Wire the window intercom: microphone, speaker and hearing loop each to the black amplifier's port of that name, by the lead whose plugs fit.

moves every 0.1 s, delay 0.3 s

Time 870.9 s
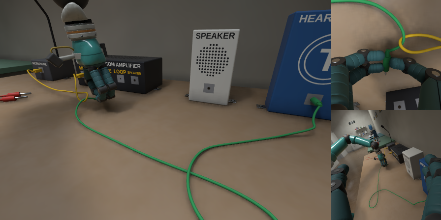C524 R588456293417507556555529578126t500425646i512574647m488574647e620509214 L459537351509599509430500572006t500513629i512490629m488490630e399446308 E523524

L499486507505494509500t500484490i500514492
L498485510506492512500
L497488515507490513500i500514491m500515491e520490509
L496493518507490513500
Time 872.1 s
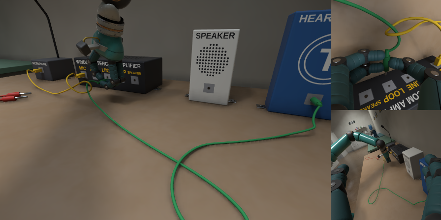C524 R588456293417507556555529578126t500425646i512574647m488574647e620509214 L456530367464590526421456543004t500512629i512491630m488490631e420444318 E523524

L503504507502498503500
hold
hold
hold
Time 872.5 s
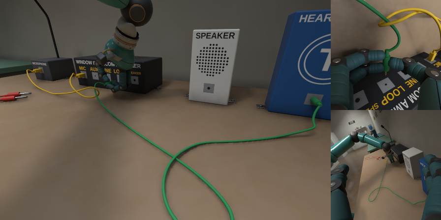C524 R588456293417507556555529578126t500425646i512574647m488574647e620509214 L457533374451582530424443531004t500512629i512491630m488490631e431448321 E523524

L502498506499500500500
L504497511497501500500
L505498512497501500500
L504498510498501500500
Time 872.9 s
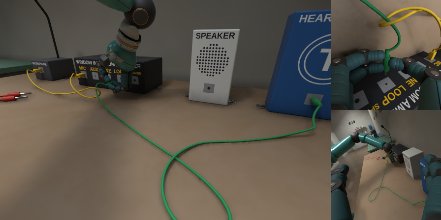C524 R588456293417507556555529578126t500425646i512574647m488574647e620509214 L457533375450581531424442531004t500512629i512491630m488490631e432449322 E523524

L503498508
L502499506
L503500506
L503500506i500515490m500514492
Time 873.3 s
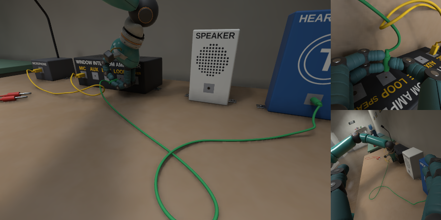C524 R588456293417507556555529578126t500425646i512574647m488574647e620509214 L459532379450582528425443533004t500512629i512491630m488490631e435450322 E523524

L502500505500500500500t500482488i500517488m500516490
Lt500480486i500518487m500518489
Lt500479484i500520485m500519487
hold
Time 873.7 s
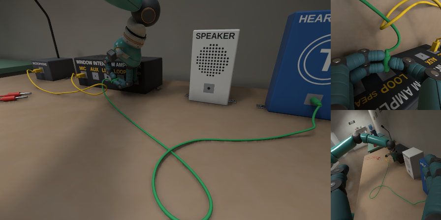C524 R588456293417507556555529578126t500425646i512574647m488574647e620509214 L460532382450582528425443534004t500512629i512491630m488490631e437451323 E523524

hold
L502499503
L502499504
L503499505
L503499506
hold
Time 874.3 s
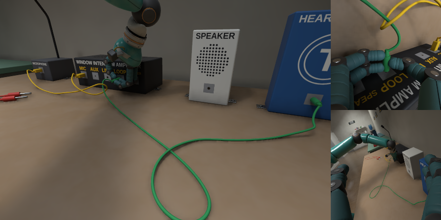C524 R588456293417507556555529578126t500425646i512574647m488574647e620509214 L460532382450582528425443534004t500512629i512491630m488491631e438452323 E523524

L503499505
hold
hold
hold
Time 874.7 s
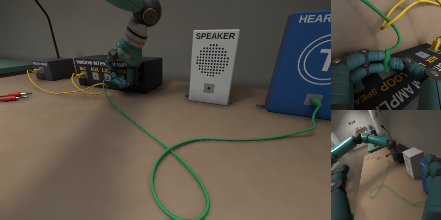C524 R588456293417507556555529578126t500425646i512574647m488574647e620509214 L460532383450582527425443534004t500511629i512491630m488491630e438452323 E523524

hold
L503499504
L504499505e506498500
L504498506
L505498507
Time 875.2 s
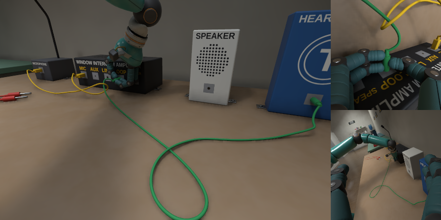C524 R588456293417507556555529578126t500425646i512574647m488574647e620509214 L460532383450582527425443534004t500511629i512491630m488491631e439452323 E523524

hold
Lt500478483i500519488
hold
hold
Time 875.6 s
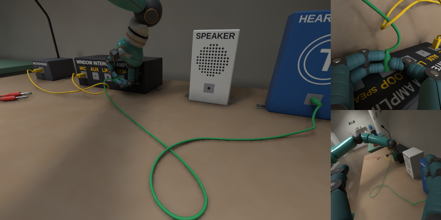C524 R588456293417507556555529578126t500425646i512574647m488574647e620509214 L461532384450582527425443534004t500512629i512491630m488491630e440452323 E523524

L502499503
L500500500
L500500499
L500500498
hold
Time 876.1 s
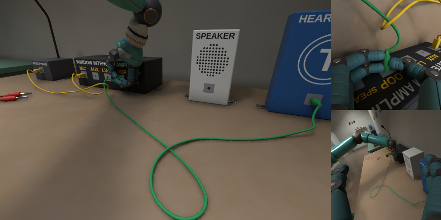C524 R588456293417507556555529578126t500425646i512574647m488574647e620509214 L460532383450582528425443534004t500511629i512490630m488490631e439452323 E523524

hold
L500500499t500483487i500515491m500515490
L500500500t500494496i500505497m500506497
Lt500501500i500499500m500499500
Lt500502500i500498500m500498500
Lt500503500i500497500m500497500
L500499499t500504500i500496500m500496500
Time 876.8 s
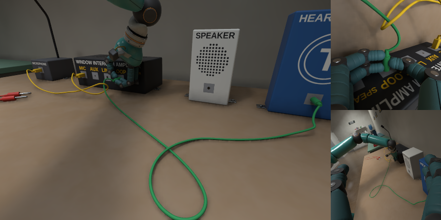C524 R588456293417507556555529578126t500425646i512574647m488574647e620509214 L460532383450582528425443534005t500512629i512490630m488490631e439451323 E523524

L503491493t500508501i500491500m500491500
L506482484t500506500i500493500
L502477474t500503500i500496500m500495500
L497479469m500499500
L496487479
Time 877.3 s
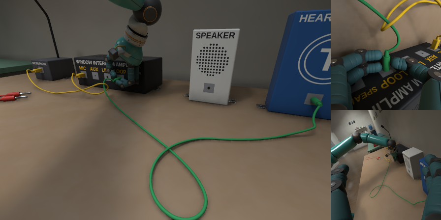C524 R588456293417507556555529578126t500425646i512574647m488574647e620509214 L461531382450582528425443534016t500518630i512485631m488485631e438450323 E523524

hold
hold
hold
L492493496502503501500t500504500i500496500m500496500e490492496
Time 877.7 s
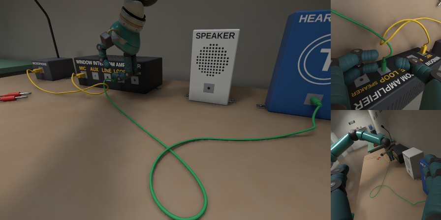C524 R588456293417507556555529578126t500425646i512574647m488574647e620509214 L461523371451582528425443534023t500521630i512481631m488480631e432443321 E523524

L481486492505507501500t500512500i500488500m500488500e475484491
L467483490507511500500t500515505i500482507m500482507e456484483
L457484488507513500500t500513507e444487476
L451489488505513501500t500508506
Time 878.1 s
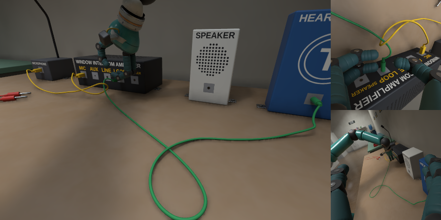C524 R588456293417507556555529578126t500425646i512574647m488574647e620509214 L459521370450582530426442534024t500521630i512480631m488480631e430442320 E523524

L450495489503513501500i500497502
L449498490501512502500
L449503491498511504500
L450506493495510503500
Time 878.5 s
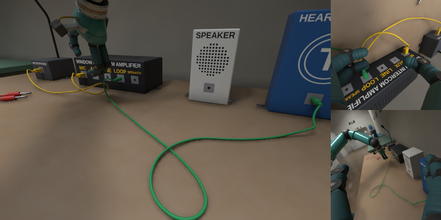C524 R588456293417507556555529578126t500425646i512574647m488574647e620509214 L443515366457578545433439542057t500537636i512463637m488463637e408436310 E523524

L452508494491510500500
L456508495489509496500
L462508496487508493500
L468508497487508492500
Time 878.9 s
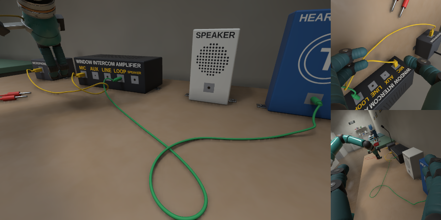C524 R588456293417507556555529578126t500425646i512574647m488574647e620508214 L421516362462578550443438554059t500538637i512462638m488462638e386440295 E523524

L473508498487508491500
L475509498487507490500
L477509498487507490500
L478510498488507489500
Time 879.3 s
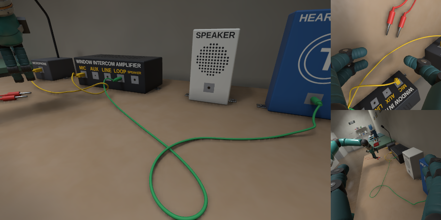C524 R588456293417507556555529578126t500425646i512574647m488574647e620508214 L405520360476589539446454571059t500538637i512462638m488462638e375445281 E523524

L480510499488507489500
L483511499489506490500
L485511499490506491500
L486512499492504492500
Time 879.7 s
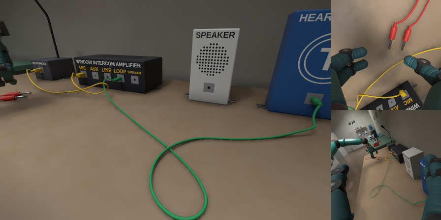C524 R588456293417507556555529578126t500425646i512574647m488574647e620508214 L395524359494597523449477583059t500538637i512462638m488462638e373446278 E523524

L488511499495503495500
L493508499
L498503500500500499500
hold
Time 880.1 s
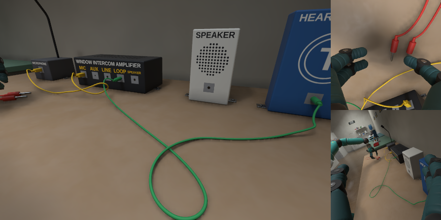C524 R588456293417507556555529578126t500425646i512574647m488574647e620508214 L388529358508599508454497589059t500538637i512462638m488462638e376445283 E523524

hold
L500508499499502500500
L500516498499504500500
L500520498499504500500
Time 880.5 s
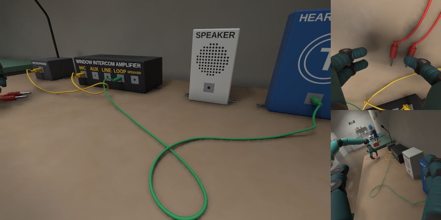C524 R588456293417507556555529578126t500425646i512574647m488574647e620508214 L386531358511599506455499589059t500538637i512462638m488462638e377445285 E523524

L500518498499504500500
L500510499
L500503500
hold
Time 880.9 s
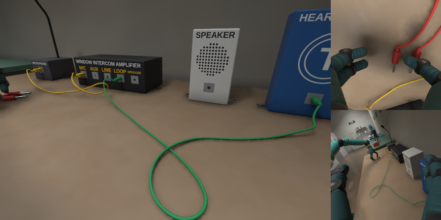C524 R588456293417507556555529578126t500425646i512574647m488574647e620508214 L386536357511599504459501591059t500538637i512462638m488462638e379446287 E523524

hold
L500502500501500500500t500494495i500509493m500509493
L500504500t500487493i500512493m500512493
L500504498i500511494m500511494
L501502498t500494497i500509498m500509498
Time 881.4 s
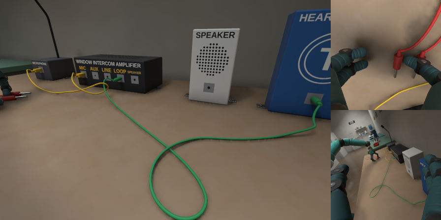C524 R588456293417507556555529578126t500425646i512574647m488574647e620508214 L386539357511599504461501592059t500538637i512462638m488462638e379446289 E523524

L501501497i500506499
L501501497t500499500
L501501497t500497500
L501501498t500496500
